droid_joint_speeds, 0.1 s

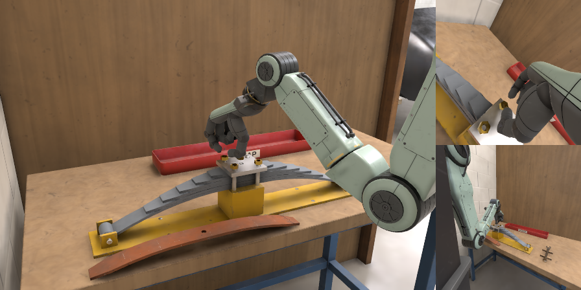R joints 13 7 122 1 -91 -1, 578 -91 152, 3 0 -100, 98 -20 3, 12, tips 22 34 129, 24 79 131, 8 52 89, -13 49 79. Torso joints 734. Base. Camera 85 653 516, 53 -77 -35, -82 -57 0

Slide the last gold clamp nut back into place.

[-0.09, -0.07, 0.09, -0.45, -0.04, 0.56, 0.90, 0.000, 0.000, 0.000, 0.000, 0.000, 0.000, 0.000, 0.000, 0.000, 0.000, 0.000, 0.000, 0.000, 0.000, 0.000, 0.00]
